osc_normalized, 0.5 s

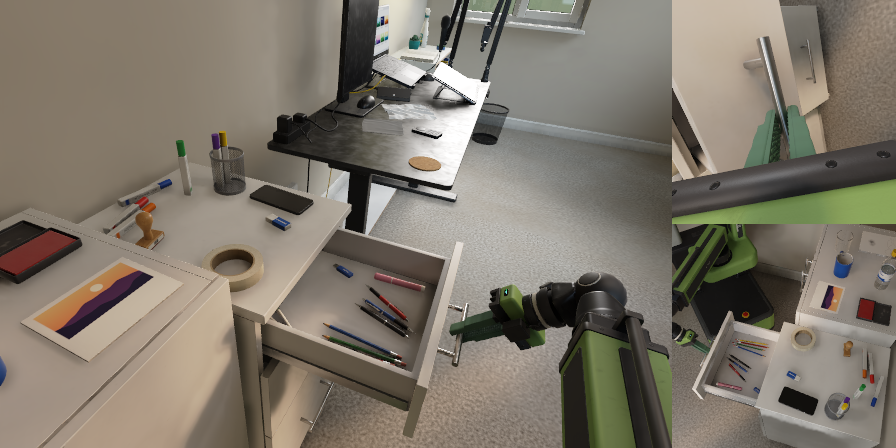R 542 -264 621, 50 50 -70, -50 -50 -71, 12. Camera 153 202 1223, 76 -35 -55, -38 -92 6

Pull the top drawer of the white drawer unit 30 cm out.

[-0.041, -0.037, 0.000, 0.004, -0.005, -0.006, 0.39]
